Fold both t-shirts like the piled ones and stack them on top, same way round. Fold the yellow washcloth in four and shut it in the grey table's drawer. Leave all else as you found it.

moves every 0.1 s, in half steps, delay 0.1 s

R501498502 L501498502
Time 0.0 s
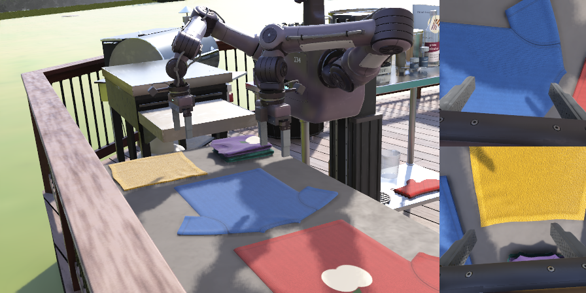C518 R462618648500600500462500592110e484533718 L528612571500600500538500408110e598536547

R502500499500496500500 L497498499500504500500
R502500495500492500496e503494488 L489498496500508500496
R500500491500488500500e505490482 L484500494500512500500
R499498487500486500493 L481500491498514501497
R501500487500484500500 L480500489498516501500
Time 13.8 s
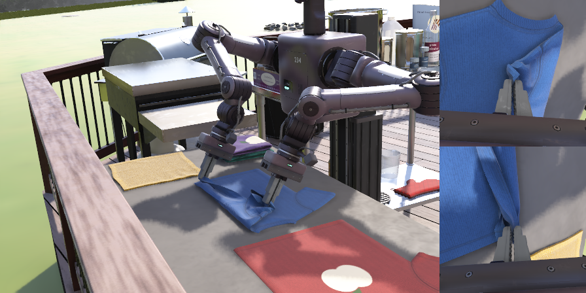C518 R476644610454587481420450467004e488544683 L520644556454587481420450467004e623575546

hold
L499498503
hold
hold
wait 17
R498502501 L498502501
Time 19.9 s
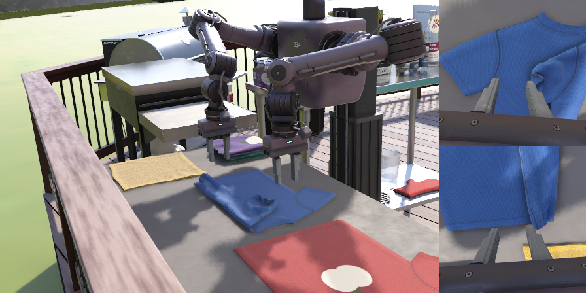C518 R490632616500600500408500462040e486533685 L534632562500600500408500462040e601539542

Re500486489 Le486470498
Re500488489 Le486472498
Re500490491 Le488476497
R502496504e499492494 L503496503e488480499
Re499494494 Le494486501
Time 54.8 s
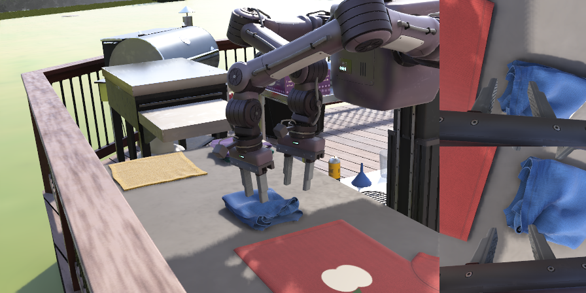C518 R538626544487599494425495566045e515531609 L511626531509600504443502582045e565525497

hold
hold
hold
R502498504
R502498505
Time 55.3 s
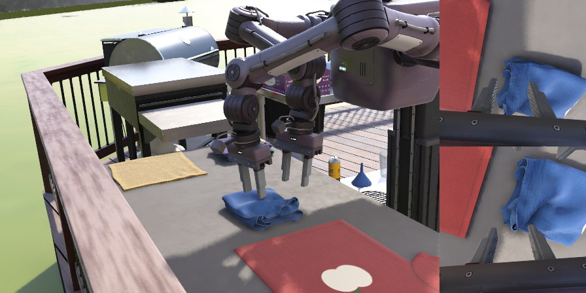C518 R538626544487599494425494566045e515531609 L511626531509599504443502582045e565525497

hold
hold
R501498502
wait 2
B500496500
B500485500
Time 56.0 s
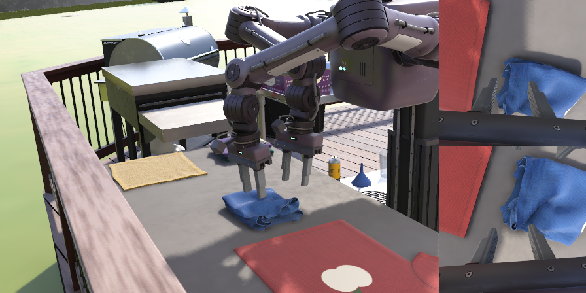C518 R538626545487599494425494566045e515531610 L511626531509599504443502582045e565525498

B500469500
B501456500
B501448500
B501447500
B500452500
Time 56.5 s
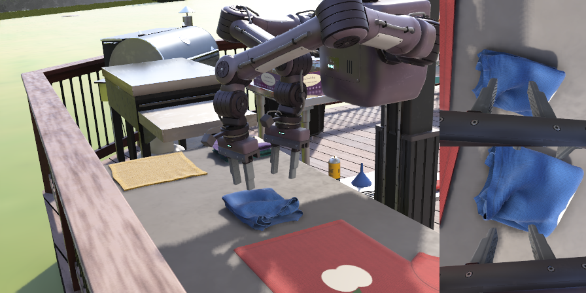C518 R529626565488599494425495566045e505531632 L503626551509599504443502582045e556525520

B500463500
B500478500
hold
hold
hold
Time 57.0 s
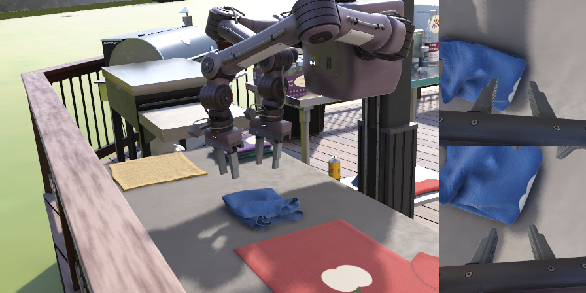C518 R524626578488599494425495566045e502531641 L497626564509599504443502582045e552525529

hold
hold
hold
hold
hold
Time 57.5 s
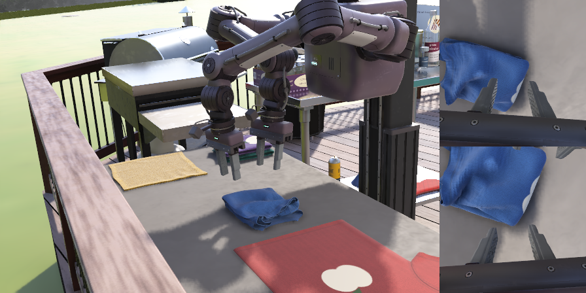C518 R524626577488599494425494566045e502531642 L497626563509599504443502582045e552525529

hold
hold
R499498503495504498500 L500500504497502499500
R497500503492508497503 L499500507492504497503
R497502503489510496500 L498502510489506496500
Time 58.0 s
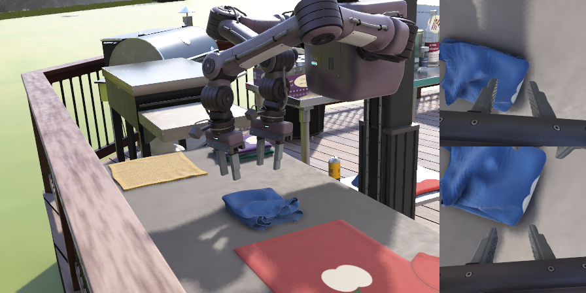C518 R524626577488599492426496567045e500532644 L497626563510599503444503583045e550525531

R497502503487512495505 L496504511489508496506
R497504503486514493500 L498506510487508495500
R496508502485516491503 L500508509484508494500
R496510502483516492500 L498510510486510493500
R497510503483516492503e481534546 L497510508486510493504
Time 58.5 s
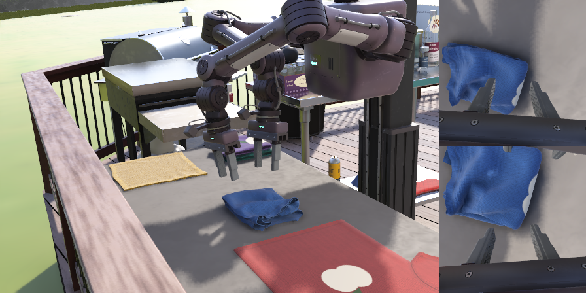C518 R522628577493598481436510576052e496536653 L496628565515598489451517586051e543525542

R497512503483516490500e481552550 L499512507484510494500
R497514503483516490500e482556554 L501512506484510494500
R498514505483514490500e489546553 L501514506486508493500
R500516504483512490500 L500516504486506493500
R501518502483510490500 L502518504486506493500
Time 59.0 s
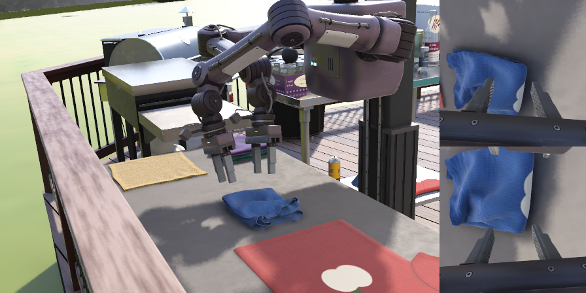C518 R521632578498594466449528581055e492549667 L495632567520595474460532586055e538529555

R502520504485508491500 L503518503488506492500
R499516503488508492500 L503514501490506493500
R501512502490506493500 L503510501492504497500
R501508502 L503504501
R503502501
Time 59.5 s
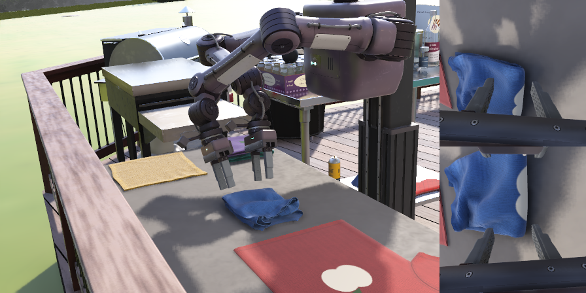C518 R521636578502589455458542581055e491555676 L495636568524590464466542584055e535533564

R504498498500500500500 L504500498500500500500
hold
hold
hold
R501500497 L504498498
L505498498
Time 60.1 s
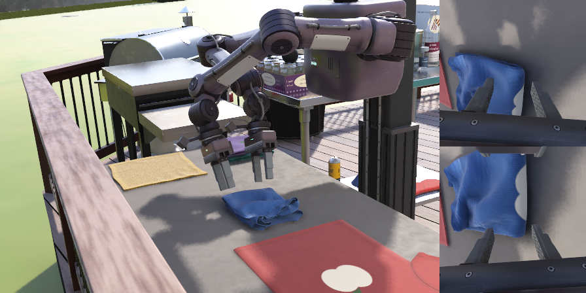C518 R521637578502589455458542581055e491555676 L495636568524590464467542584055e535533564

R503500497
hold
hold
hold
R504504500 L504504498
R504508498 L504508498
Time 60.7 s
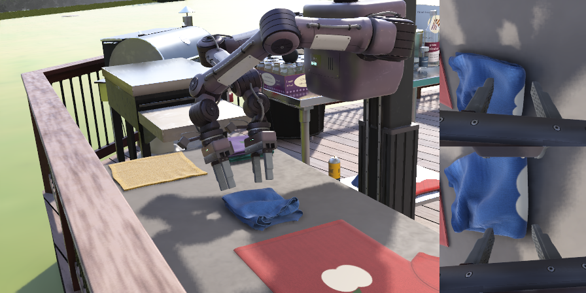C518 R521637578502589455458542581055e491555675 L495637567524590464466542584055e535533564

R504512498 L505512498
R505514498 L505514498
R505516496 L505516496
R503516497 L505516496
R503516497 L505516498
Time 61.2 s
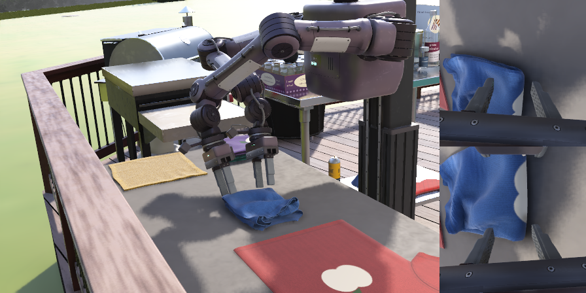C518 R522641577502589455458542581055e492558674 L496641567524590464466542584055e535536564

R505516498 L505516498
R505514498e500504496 L505512498
R504510498500500500493e500500496 L505510498500500500493
R503506497 L505506496
R504504494500500500486 L504504494500500500486
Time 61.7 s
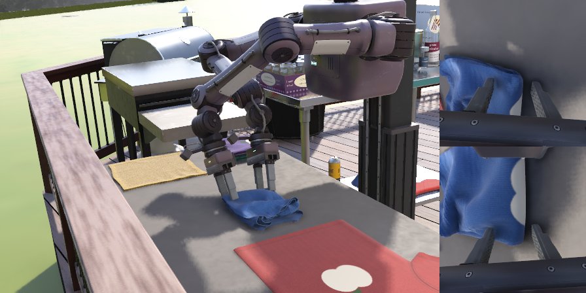C518 R522645576502589455458542581055e492559673 L497645566524590464467542584055e534539564

R506506493 L504504494
R507508490499500498479 L504502494500500500492
R505504491 L505500491
R505502491498500501490 L506500493500500500490
R505504491498500501490 L505502496501500502490
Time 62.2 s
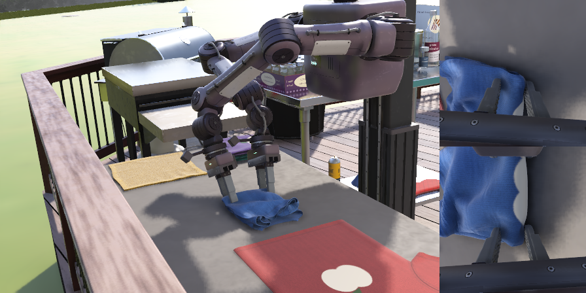C518 R523646575502589455458542581025e493560671 L497646564524590464467542584025e535539562

R504502494500500500494e504514498 L505504496501500502495
R504502494 L506502493500500500500
R505504496500500500492 L506502493500500500491
R504502494 L504502494
R504504494500500500495 L505504496500500500495
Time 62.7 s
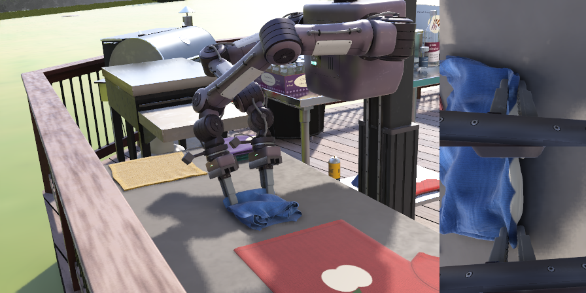C518 R523647573502589455458542581012e493562670 L498646563524590464466542584013e535539561

L505504496
R504504498 L505504496
L503504497500500500495
L504504498500500500495
hold
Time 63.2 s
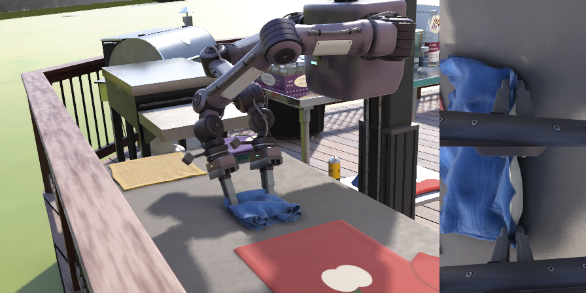C518 R524647572502589454458542580008e493563670 L498646562524590464466543584009e535539561

hold
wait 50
R503494501501498502500 L502494499503500501500
R501486502503496503500 L502484499504498500500
R501478502503494503500 L502478499505498502500
R501474502503492503500 L504474500503498503500
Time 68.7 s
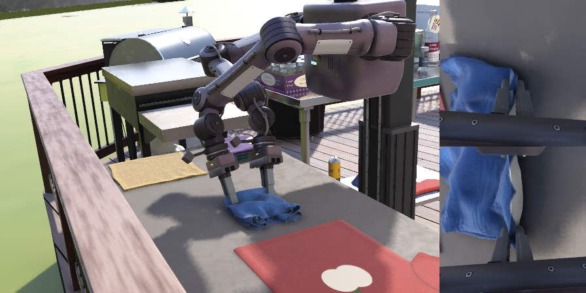C518 R523645573502590456456541580008e493561669 L498644562524591466465541584008e536536559

R502472504503492503500 L504470500503496501500
R504468505502492504500 L503466501503496501500
R502466504502492505500 L503464501503496501500
R500466504504492505500 L503464501503496503500
R500466504506490504500e496468491 L502462499506494504500
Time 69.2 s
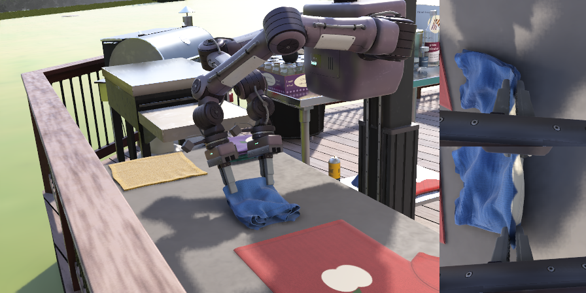C518 R523636573502591458449537577008e492555668 L498636562524592469462538584008e538530554

R500464504507490506500 L502460499509492505500e513472479
R501462506510490507500 L502456499510490507500e516462482
R499458507510490507500 L504454498511488506500e520458480
R497456508510490507500 L502452499511488506500
R497456508511490506500 L502452499511488506500
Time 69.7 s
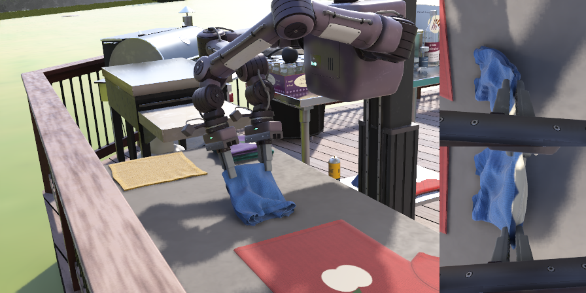C518 R522626575500594465439528575008e492545664 L498624562521596479453529583008e543519547

R495456509512488508500 L502454499512488508500
R494456507512488508500 L499454498512488508500
R495458509512488508500 L500458500512488508500
R493460510512488508500e508460483 L498464501512486508500
R491464510510486507500e508454492 L499468503507484506500
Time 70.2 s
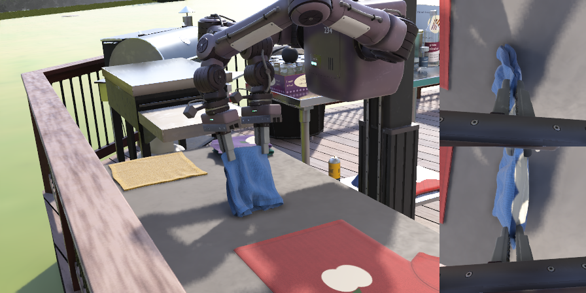C518 R520614577497597476430515570008e494535660 L498612562515599492442515580008e551514537

R490468513507484506500e508446503 L499468503504482505500
R488468516504484505500e509444511 L496470506503480503500e509484500
R483468516503482503500e509450516 L496472506502478504500e508478508
R482468519503480503500e507464521 L496472506502480504500e507486501
R478468520502480505500 L496474506504480505500e507494495
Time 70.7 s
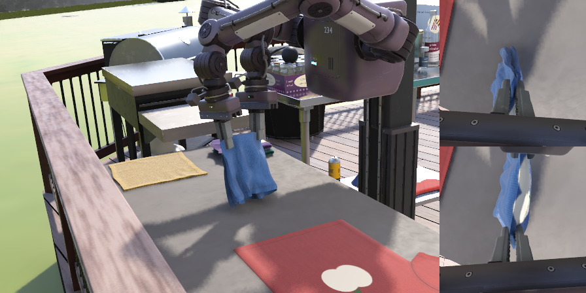C518 R516605581496598481419508558008e496521663 L497604562512599499428510568008e554509536

R477472521502480505500 L494474507504478505500e506498493
R475474522503480503500 L494476507502478504500
R471476524503480503500e507474525 L495480509502478504500
R469476525504482505500e513462525 L493480510504478505500
R470478526504482505500e511472524 L495480509504480505500e504494500
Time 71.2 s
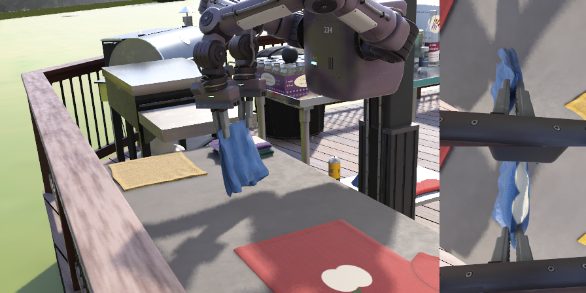C518 R509598587496598483409504542008e498513670 L494597564508600504415505552008e557509533

R472482526502480505500e504484524 L495482509502480505500e505486507
R469486525502480504500 L491486510502478504500e502492504
R467490525503480503500 L491490510503478503500
R467490525503480503500 L491492510503480503500
R469492525501482502500 L489492509502480504500
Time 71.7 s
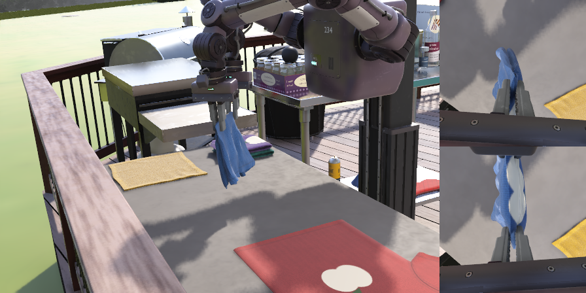C518 R500594593496599485403499524008e499510677 L492594567503600508406500534008e558507533

R469494525500482500500 L488492512501478502500
R467494525502482499500 L489492516500478500500
R466494526503482501500 L486492517500480500500
R466494526501482502500 L482494519500480500500
R466494526501482502500 L483494521502480499500
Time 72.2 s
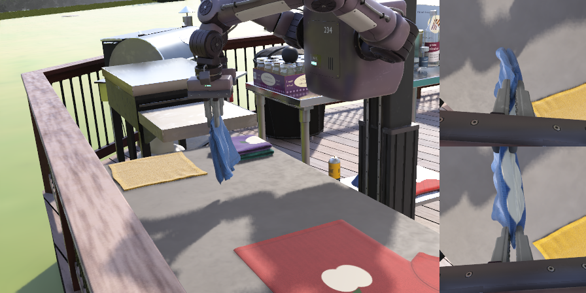C518 R490592600498599485400499506008e499510684 L487592571501600509401499515008e555509535

R464496527502482499500 L481494521501480502500
R464496527502482499500 L481494521501480502500e484498527
R464496527503484501500e505494507 L482496523500480500500e485490535
R466496526503484501500e504492505 L480494524500482500500
R465496524501484502500e502496504 L478494525501482502500
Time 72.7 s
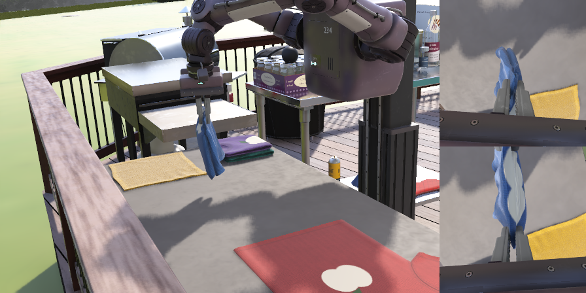C518 R479591606501599486401499489008e500509688 L481591577499599510400499496008e551508542

R465498524501486502500 L478496525501482502500
R465498524503486501500 L478496525500482500500
R465496524502486499500 L478496525500484500500
R468496521502486499500 L480498524500486500500
R468498521501486502500 L482498523502486499500
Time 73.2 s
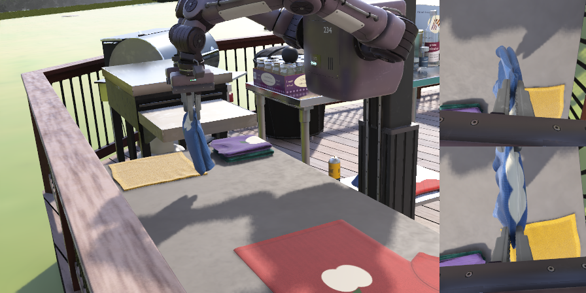C518 R469591613503599486403500475007e500509689 L474590585497599511402499480008e546510550

R470498520501488502500 L482496523503484501500
R471498519503490501500 L482496523501486502500
R474498516503488501500 L483498521500488500500
R476498515500488500500 L485498520500488500500
R476498515500490500500 L487498519501488502500
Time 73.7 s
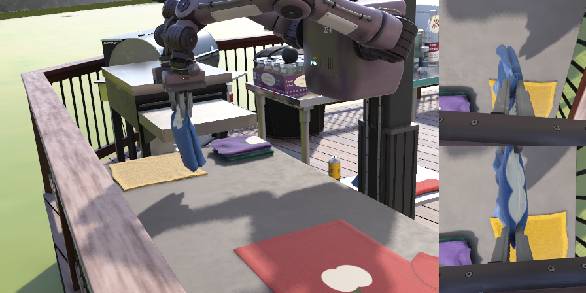C518 R460590618504599488407499463007e500509688 L468590591496599511405500468008e542513558

R478498514501492502500 L488498516501490502500
R483498512501494502500 L490498513500492500500
R492498506 L497498508
R499498503500498500500
hold
